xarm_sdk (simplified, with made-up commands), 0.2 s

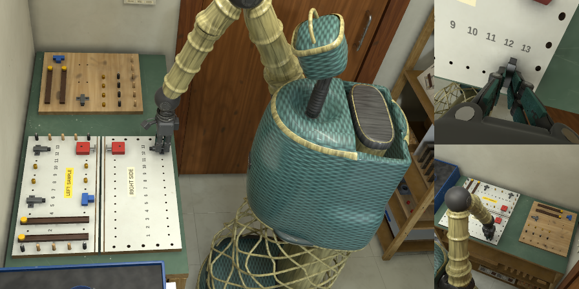R 499 -128 42, 1 0 -100, 15 -99 0, 15. Base. Camera 479 1203 1472, -9 -69 -72, -99 -1 14
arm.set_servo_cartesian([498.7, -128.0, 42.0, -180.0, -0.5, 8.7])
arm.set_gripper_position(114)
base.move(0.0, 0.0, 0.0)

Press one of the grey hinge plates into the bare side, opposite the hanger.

arm.set_servo_cartesian([498.7, -128.2, 43.9, -180.4, -0.2, 8.7])
arm.set_gripper_position(222)
